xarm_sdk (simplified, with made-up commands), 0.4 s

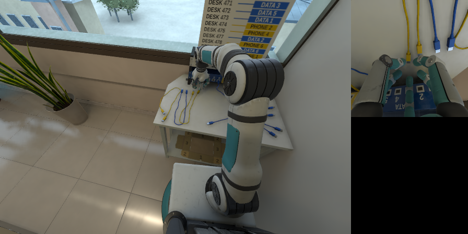R 696 90 73, 21 -9 -97, 95 24 18, 38, tips 0 -27 147, 26 -9 147, 16 22 147, -15 22 147, -25 -8 147. Base. Camera 16 194 616, 58 5 -81, 9 -100 0
arm.set_servo_cartesian([696.0, 89.7, 72.6, 169.5, 7.6, 102.8])
arm.set_gripper_position(202)
arm.move_thumb(0.0, -27.0, 147.0)
arm.move_index(25.6, -8.6, 146.6)
arm.move_middle(15.8, 21.6, 146.7)
arm.move_ring(-15.4, 21.6, 146.6)
arm.move_little(-25.3, -8.4, 146.9)
base.move(0.0, 0.0, 0.0)

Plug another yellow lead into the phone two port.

arm.set_servo_cartesian([694.8, 89.3, 67.6, 169.5, 7.7, 102.0])
arm.move_thumb(0.0, -27.3, 147.1)
arm.move_index(25.0, -8.2, 146.7)
arm.move_middle(15.9, 21.5, 146.6)
arm.move_ring(-15.4, 21.4, 146.6)
arm.move_little(-25.1, -8.3, 146.7)
